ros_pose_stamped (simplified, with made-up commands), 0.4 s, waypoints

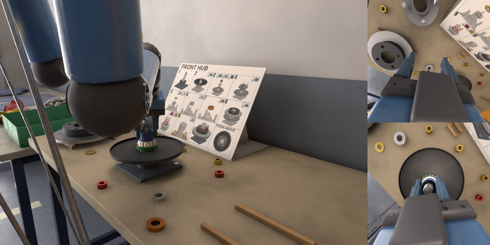R 352 127 108, 21 37 -90, 87 -49 0, 36. L 462 398 187, 14 7 -99, 43 -90 0, 68. Base. Camera -62 -528 341, 62 74 -26, 76 -65 -2
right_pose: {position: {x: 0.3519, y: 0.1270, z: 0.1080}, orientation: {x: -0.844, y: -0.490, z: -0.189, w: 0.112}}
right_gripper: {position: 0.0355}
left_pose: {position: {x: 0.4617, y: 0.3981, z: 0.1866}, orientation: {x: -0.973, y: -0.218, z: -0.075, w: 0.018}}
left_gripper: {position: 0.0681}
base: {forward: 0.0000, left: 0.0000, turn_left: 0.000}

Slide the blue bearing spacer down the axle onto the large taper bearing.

right_pose: {position: {x: 0.3532, y: 0.1278, z: 0.1080}, orientation: {x: -0.843, y: -0.490, z: -0.190, w: 0.112}}
right_gripper: {position: 0.0471}
left_pose: {position: {x: 0.4621, y: 0.3984, z: 0.1862}, orientation: {x: -0.973, y: -0.218, z: -0.074, w: 0.018}}
